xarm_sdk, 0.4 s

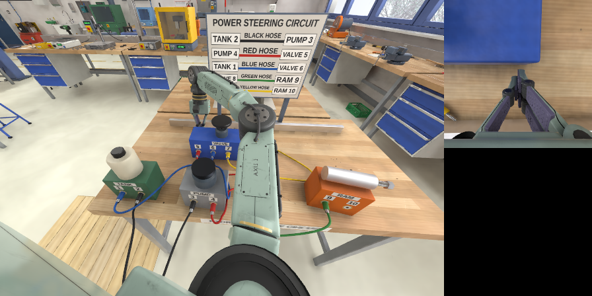R 727 340 57, -25 -8 -97, -28 96 0, 0. Base. Head 22 44. Camera 232 31 499, 67 27 -69, 38 -93 0
arm.set_servo_cartesian([726.7, 339.8, 57.0, -179.8, -14.9, -163.6])
arm.set_gripper_position(0)
base.move(0.0, 0.0, 0.0)
head.move(22.0, 44.0)

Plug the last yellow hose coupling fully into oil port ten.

arm.set_servo_cartesian([722.7, 339.2, 57.0, -179.9, -15.0, -163.6])
